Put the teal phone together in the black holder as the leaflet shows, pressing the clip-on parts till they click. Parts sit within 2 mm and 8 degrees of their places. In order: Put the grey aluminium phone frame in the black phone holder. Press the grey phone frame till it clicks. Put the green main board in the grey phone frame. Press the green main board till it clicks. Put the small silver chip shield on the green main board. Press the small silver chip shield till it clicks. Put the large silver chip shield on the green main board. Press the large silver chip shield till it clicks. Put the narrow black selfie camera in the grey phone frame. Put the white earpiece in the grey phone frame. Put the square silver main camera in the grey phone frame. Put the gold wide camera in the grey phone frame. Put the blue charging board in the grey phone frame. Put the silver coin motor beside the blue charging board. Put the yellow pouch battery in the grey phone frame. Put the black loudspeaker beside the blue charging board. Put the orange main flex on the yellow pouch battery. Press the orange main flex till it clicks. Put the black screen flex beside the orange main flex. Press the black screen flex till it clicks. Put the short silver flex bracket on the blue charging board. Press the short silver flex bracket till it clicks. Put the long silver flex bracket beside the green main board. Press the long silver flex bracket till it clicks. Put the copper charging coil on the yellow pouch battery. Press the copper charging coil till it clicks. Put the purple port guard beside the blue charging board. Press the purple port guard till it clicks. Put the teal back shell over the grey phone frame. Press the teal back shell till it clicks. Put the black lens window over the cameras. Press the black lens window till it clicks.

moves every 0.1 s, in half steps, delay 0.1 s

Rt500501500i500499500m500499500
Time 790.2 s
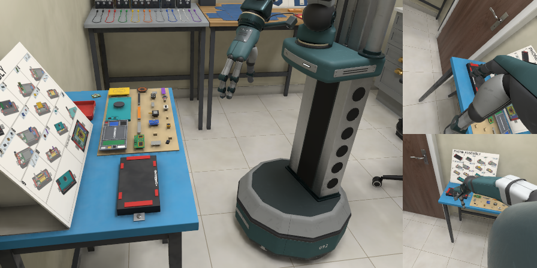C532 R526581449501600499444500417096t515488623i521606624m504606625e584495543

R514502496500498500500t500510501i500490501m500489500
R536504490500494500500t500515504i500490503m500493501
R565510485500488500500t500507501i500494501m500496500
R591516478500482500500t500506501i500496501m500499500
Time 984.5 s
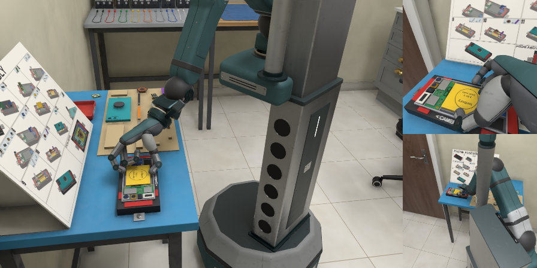C532 R465624414510574433401499484034t516512615i516579609m506544567e520515494

Rt498494501
Rt498493501
hold
Rt498492501
R503502509505498504500t501507491i501490499m500499508
R509492524513492506500t501509490
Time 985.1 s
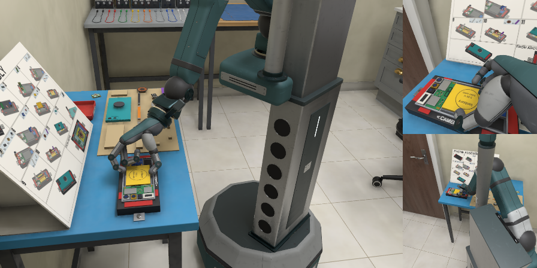C532 R465624414510574433401499484034t515512617i516579609m506544567e520515494

R520486550520488510500t501509491i501494499
R532486579527482513500t500506497i500497500
R544492600535476515500t500502499
R554496611541472517500t500501500
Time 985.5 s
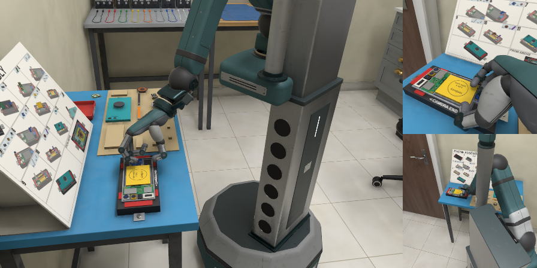C532 R470622424510583445403495475020t517522607i517570608m506543574e523508499

R556496618541468515500t501503500
R556496618542468513500t500501499i500498499m500500499
R550496603537472509500t500502500i500499500m499500500
R541498584529476507500t500501499i500498499m500500499
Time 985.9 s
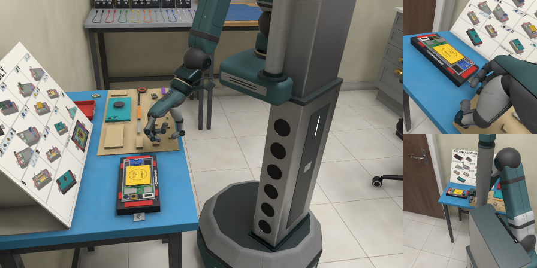C532 R481622449509596473412495454016t517524607i517568608m506543574e530497511

R527498554520484504500t500501500i500501500m500500501
R511500524510492501500
R502500507
hold
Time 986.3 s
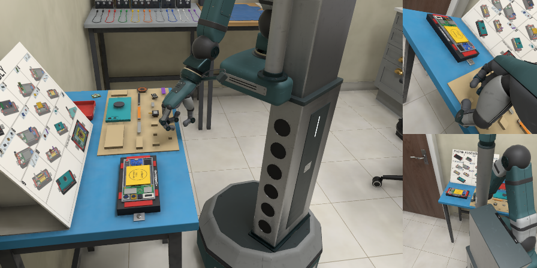C532 R487622462507599488418499443015t517525606i517568607m506543574e534492517

hold
B500500496
B498500485
B496500469
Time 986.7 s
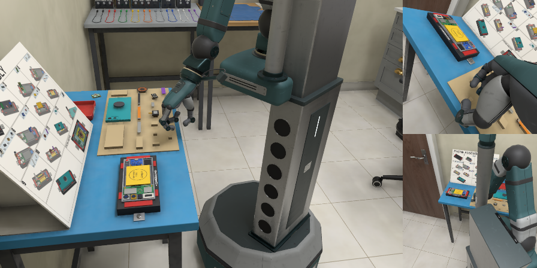C532 R487622462508599489418500443015t517525606i517568607m506543575e534492517

B495500454
R499500502 B494500443
B492500434
B491501429
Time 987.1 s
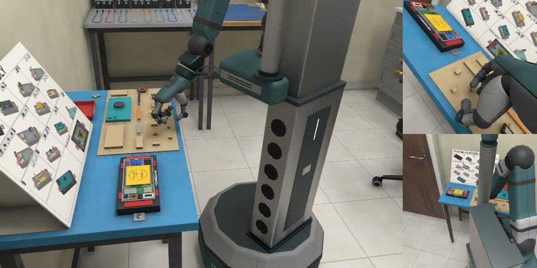C532 R480622472506599488411500454015t517525606i517568607m506543575e533492521

B492501429
R499500502 B492500433
B493500441
B494500451
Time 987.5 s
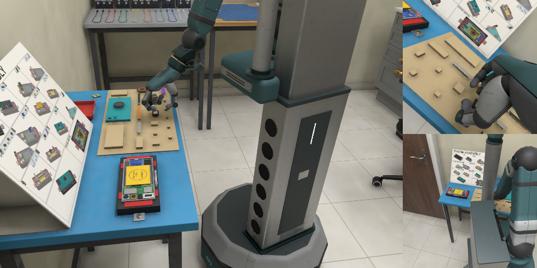C532 R471622490504599487404500473015t517525606i517568607m506543575e533492527

B497500465
R500500500 B498500482
R501500498
hold
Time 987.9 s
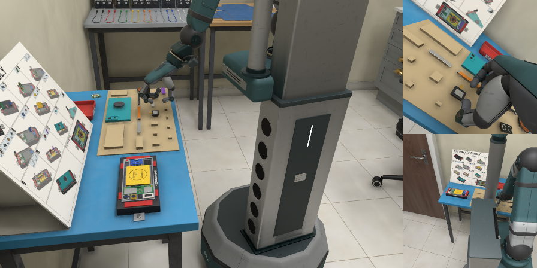C532 R468622501502599487401500483015t517525606i517568607m506543575e533492530

hold
hold
hold
R498504499
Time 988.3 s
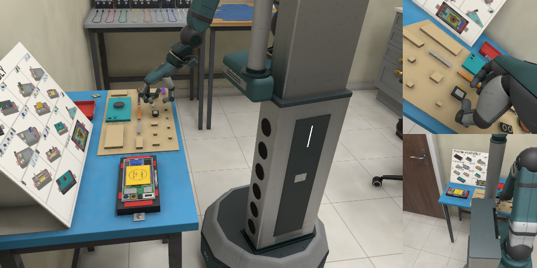C532 R468622500502599487401500483015t517525606i517568607m506543575e534492530

R490520497
R483536495
R487538496
R494526498
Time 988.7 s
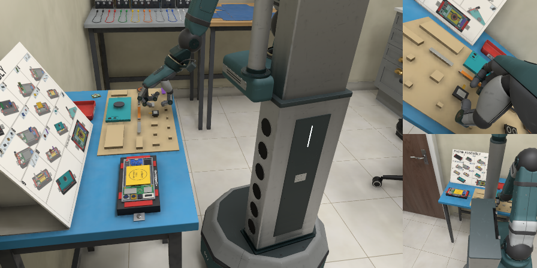C532 R466626499502599487401500483015t517525606i517568607m506543575e529495528

R500512500
hold
hold
Rt501505500i501495500
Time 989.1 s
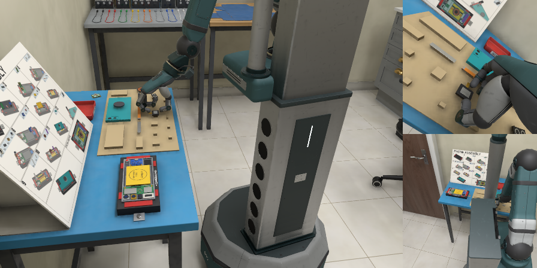C532 R466629499502599487401500483015t517525606i517568607m506543575e526497527

hold
hold
Ri500495500
Rt500501500
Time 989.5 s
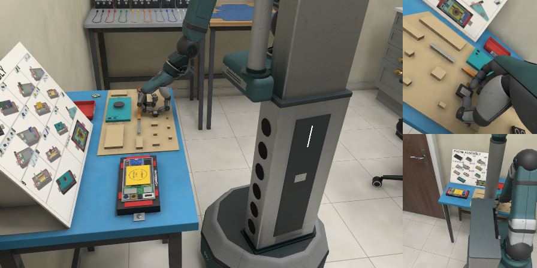C532 R466629499502599487401500483008t518530606i518564607m506543575e526497527

Rt500499500i499500500m500500499
Rt500500499i500499499m500500498
Rt500501499i500498499m500500497
Rt500503499i500496499m500500497
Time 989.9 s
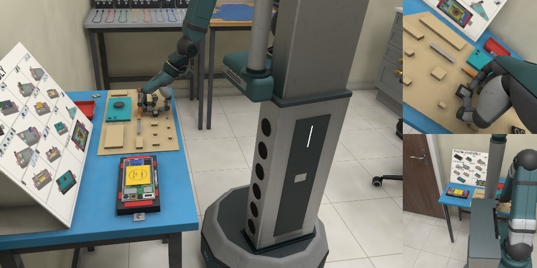C532 R466629499502599487401500483008t518529606i518562608m506543573e526497527

Rm500500497
Ri501496499m500500497
Rm500500497
Rm500500497
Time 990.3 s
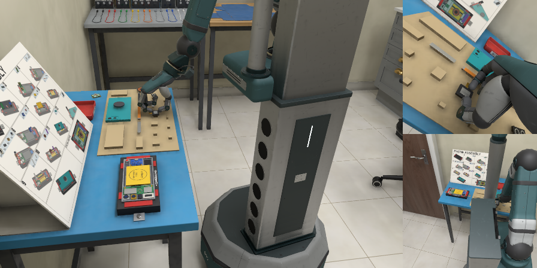C532 R466629499502599487401500483008t518530607i518562608m506543569e526497527

R500496500
R497480497
R486462490
R458464466500496500500
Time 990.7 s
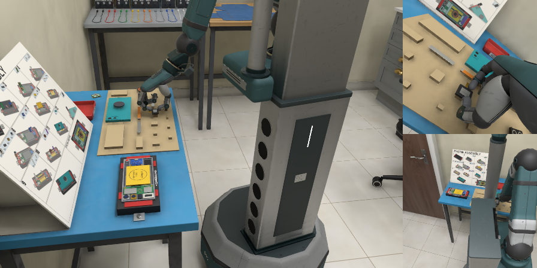C532 R465626499502599486401500483007t518530607i518562608m506543567e527496527

R431478445500492500500
R426490441
R441492453500496500500
R468494473
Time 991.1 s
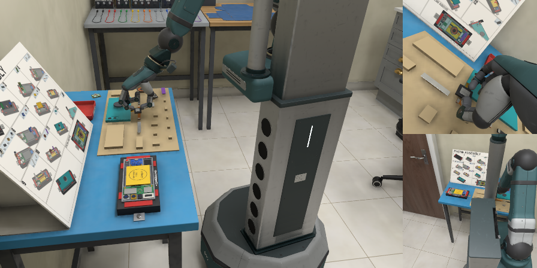C532 R452622489503599487402501479007t518530607i518562608m506543567e526498525

R490498491499498502500
hold
hold
hold
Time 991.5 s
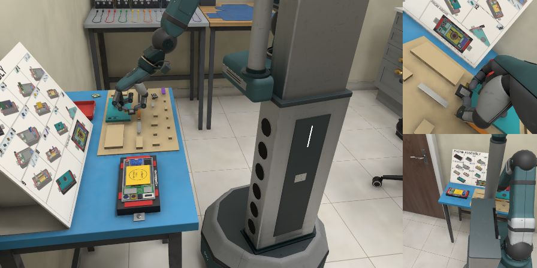C532 R449622487503599487402500478007t518530607i518562608m506543567e524500524

B494500499
R500500500 B483500497
B470500496
B459500495
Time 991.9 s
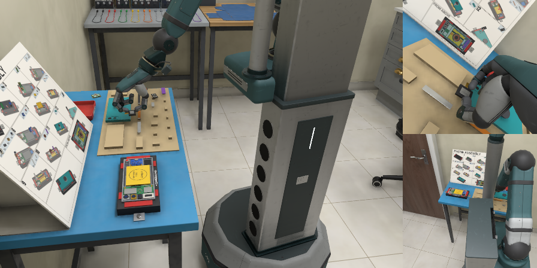C532 R450622483503599487402500479007t518530607i518562608m506543567e525500521

B449500493
B442501491
B437501490
B434501491
